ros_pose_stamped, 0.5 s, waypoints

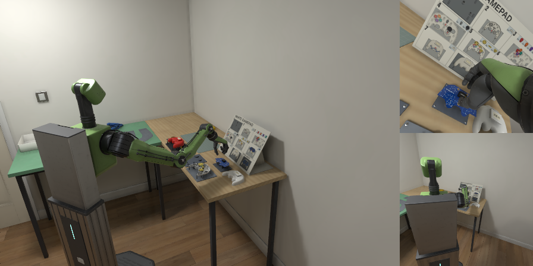R 681 -418 95, 0 0 -100, 78 -62 0, 30, tips 15 25 124, 24 69 125, 6 69 125, -10 40 66. Base. Camera -774 -1035 892, 82 43 -38, 45 -89 -4
pose: {position: {x: 0.6809, y: -0.4177, z: 0.0953}, orientation: {x: -0.901, y: -0.434, z: 0.002, w: 0.000}}
gripper: {position: 0.0295}
thumb: {thumb_x: 0.0150, thumb_y: 0.0246, thumb_z: 0.1243}
index: {index_x: 0.0235, index_y: 0.0693, index_z: 0.1252}
middle: {middle_x: 0.0058, middle_y: 0.0690, middle_z: 0.1254}
ring: {ring_x: -0.0101, ring_y: 0.0401, ring_z: 0.0656}
base: {forward: 0.0000, left: 0.0000, turn_left: 0.000}

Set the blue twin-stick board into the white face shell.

pose: {position: {x: 0.6799, y: -0.4159, z: 0.0959}, orientation: {x: -0.901, y: -0.434, z: 0.000, w: 0.000}}
gripper: {position: 0.0294}
thumb: {thumb_x: 0.0149, thumb_y: 0.0247, thumb_z: 0.1242}
index: {index_x: 0.0235, index_y: 0.0685, index_z: 0.1252}
middle: {middle_x: 0.0058, middle_y: 0.0689, middle_z: 0.1254}
ring: {ring_x: -0.0101, ring_y: 0.0401, ring_z: 0.0655}
base: {forward: 0.0163, left: -0.0003, turn_left: -0.043}
